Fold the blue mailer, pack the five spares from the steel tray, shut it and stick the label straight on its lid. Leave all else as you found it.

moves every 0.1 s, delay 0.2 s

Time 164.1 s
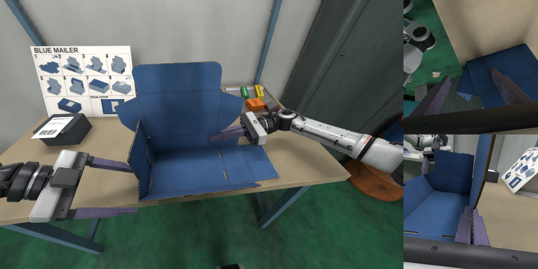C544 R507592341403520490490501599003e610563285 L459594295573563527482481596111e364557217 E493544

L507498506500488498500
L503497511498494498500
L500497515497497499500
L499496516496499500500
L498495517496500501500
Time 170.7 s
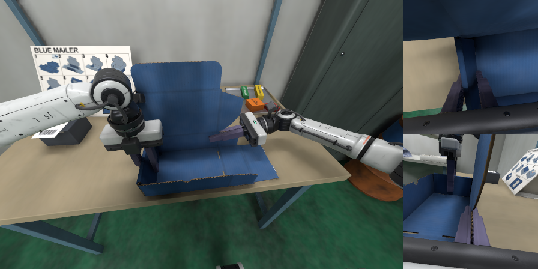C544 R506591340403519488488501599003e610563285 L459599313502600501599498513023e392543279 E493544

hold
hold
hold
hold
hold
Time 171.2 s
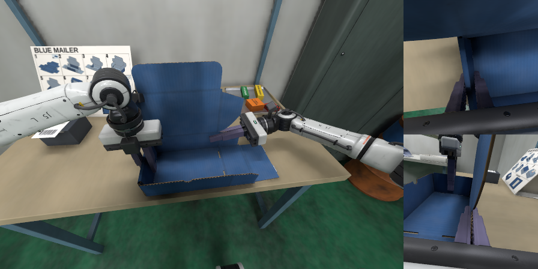C544 R506591341403520488488501599003e610563285 L459599313501600500599499513015e392543279 E493544

L501499500
hold
L501498500
hold
hold
hold
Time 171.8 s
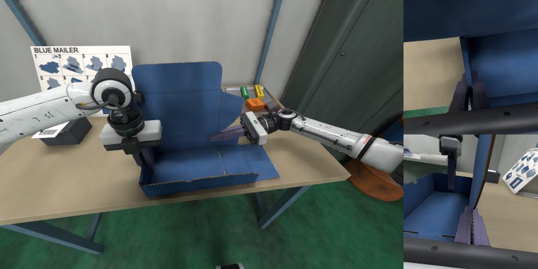C544 R507591341403520488488501599003e610563285 L459599313500600500599500513009e392543280 E493544

L501502501500500500505
L501505501
L501507500
L501510500
L501512500500499500500
L501514500
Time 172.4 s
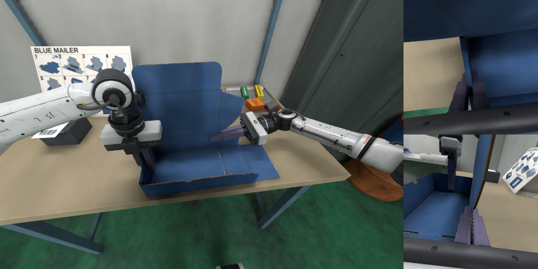C544 R507592341403520488488501599003e610563286 L459600313500600500599500513010e392543280 E493544

hold
L501509499499499499505
hold
hold
hold
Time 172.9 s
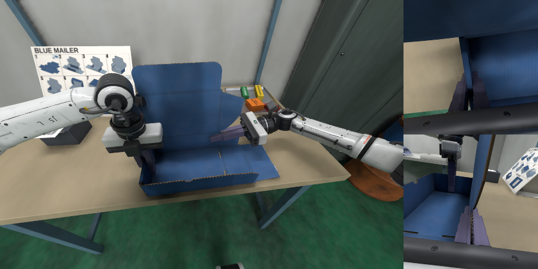C544 R507592341403520488488501599003e610562286 L459602314500600500599500513010e392544280 E493544

hold
hold
L501504499500500500490
R499500500500500499517 L501502499
hold
hold
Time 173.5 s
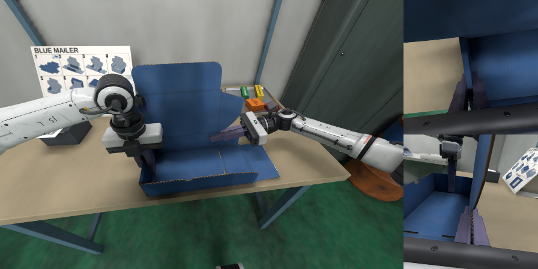C544 R507592341403520488488501599003e610562285 L459602313500600500599500513010e392544280 E493544

hold
hold
R500500500
R504499500500500500530
R522495503
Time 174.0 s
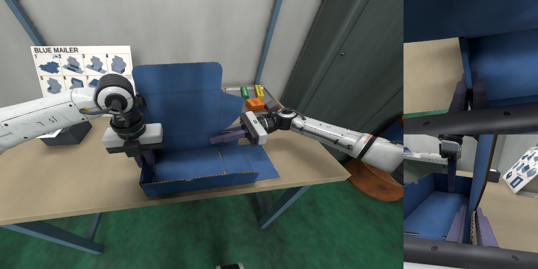C544 R506591340403521488488501599020e610562285 L459602313500600500599500513009e392544280 E493544

R542492506
R551490508500499500500
R550489508
R545491508500499499500e505489500
R537495510501498496500
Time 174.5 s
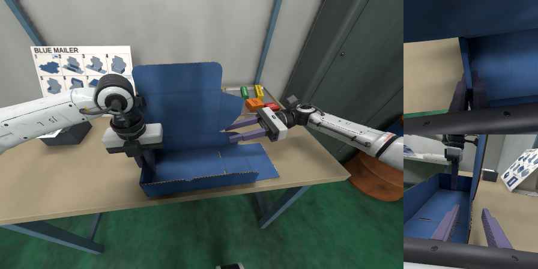C544 R525588343403521488488501599050e614560282 L459602313500600500599500513009e392544280 E493544

R520502516502499490500 L500502500
R504510521502500484500
R498512523503500482500
R496512521503500483500
R485513511502500489500
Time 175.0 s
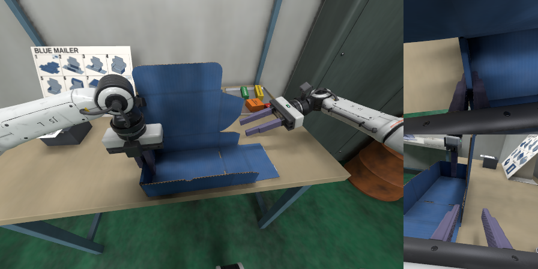C544 R537589352410541487486500599050e611553287 L459602313500600500599500513009e392544280 E493544

R474512500
R476510488
R484506479
R489503472
R488501469
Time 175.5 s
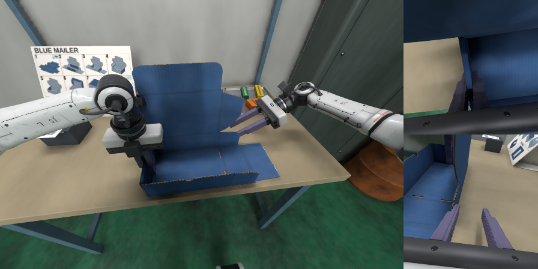C544 R527594350414550488486500599049e611552288 L459602313500600500599500513009e392544280 E493544

R482500472
R475500479
R469500487e496497505
R467500495500499500476
R474500503
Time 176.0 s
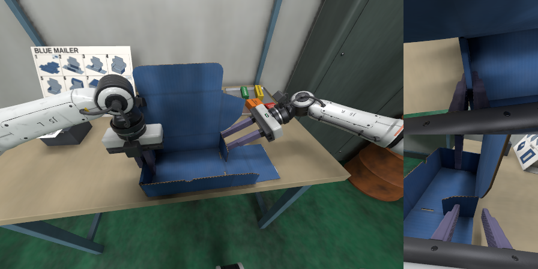C544 R518595338414550488487500599049e616552283 L459602313500600500599500512009e392544280 E493544

R483500508
R492500508
hold
R500500501500501500500
R500500501500501500482
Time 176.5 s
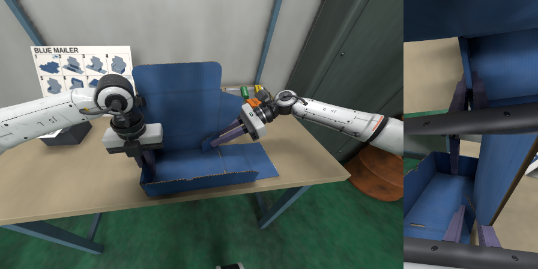C544 R507595340414550487485500599026e610552289 L459602313500600500599500514009e392544280 E493544

hold
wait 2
R500500499500500500517
hold
L500502500500499500500
hold
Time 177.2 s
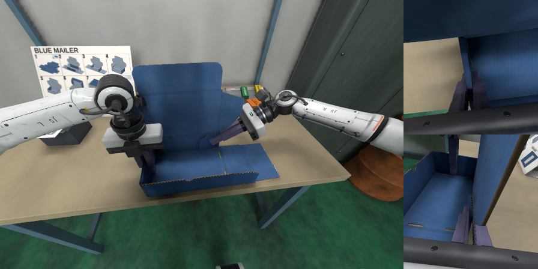C544 R507595340414550488486500599008e610552289 L459602313500600500599500513009e392544280 E493544

R504500501500500500525
R523496502
R542491501
R547490493
R544493482
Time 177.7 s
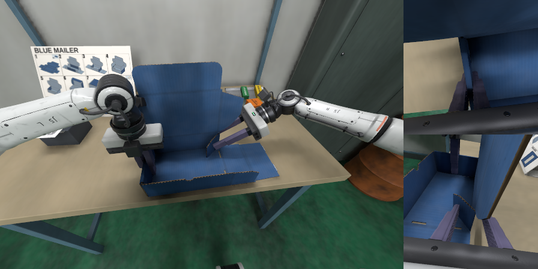C544 R514593340414550488486500599050e615551285 L459602313500600500599500514009e392544280 E493544

R540496472
R536497464
R532498459
R528499457
R520502454
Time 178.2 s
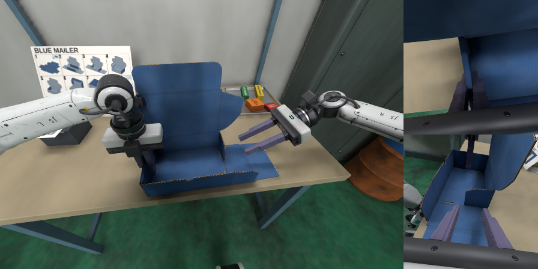C544 R537590326414550489487500599050e629546264 L459602313500600500599500514009e392544280 E493544

R512504450
R508505447
R504506451
R489507468
R475507488
